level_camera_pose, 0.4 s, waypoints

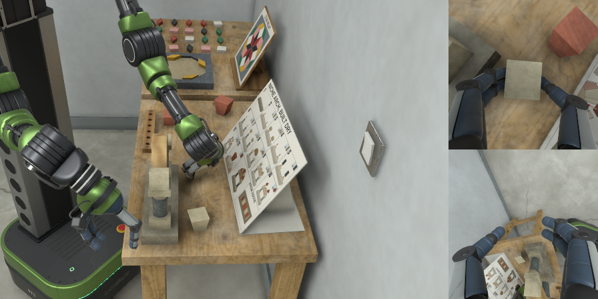R -175 755 634, 20 97 -10, -95 22 20, 61, tips 0 -39 145, 12 38 146, -12 38 146. L -20 982 1137, -28 88 38, 80 0 59, 46, tips 0 31 145, 12 -32 147, -12 -32 147. Base. Camera 1772, 4 62 78, 100 -7 0
R456689408520597490405522520061t500500500i500500500m500500500 L495746534472588538580500559046t500500500i500500500m500500500 B500500500

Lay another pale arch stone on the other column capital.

R456689408520597490404522520061 L495742534472588538580500559030t500484496i500514497m500514497
